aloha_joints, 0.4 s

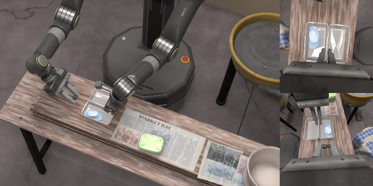R joints 42 8 63 52 -96 -77, 627 -93 131, 0 67 -74, 100 0 0, 26. L joints 39 -6 69 18 -101 -73, 593 43 85, 0 -34 -94, -100 0 0, 10. Torso joints 580. Camera 1411 480 1679, -50 -18 -85, -39 92 3
[0.672, -0.111, 1.207, 0.309, -1.760, -1.279, 0.10, 0.727, 0.148, 1.096, 0.912, -1.669, -1.337, 0.24, 0.580]

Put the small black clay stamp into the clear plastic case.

[0.671, -0.110, 1.207, 0.309, -1.758, -1.280, 0.19, 0.727, 0.148, 1.096, 0.912, -1.669, -1.337, 0.00, 0.580]
